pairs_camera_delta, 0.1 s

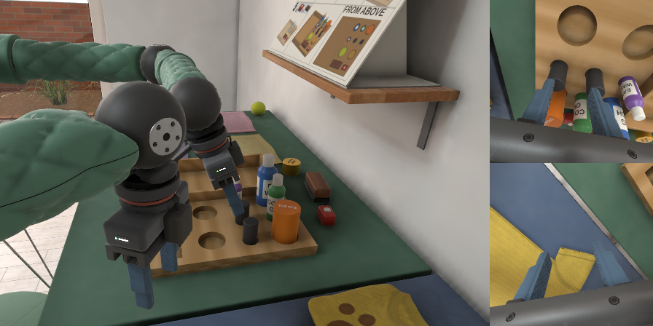R -112 149 434, -4 90 44, 27 -41 87, 54. L -20 73 654, 30 82 49, -24 -43 87, 44. Base. Camera 460, 4 -90 -44

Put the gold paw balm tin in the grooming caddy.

R: position x=+0 y=-1 z=+1 rotation rx=-0.1 ry=+0.0 rz=+0.0 | L: position x=-23 y=-25 z=+32 rotation rx=+0.0 ry=-0.1 rz=+0.2
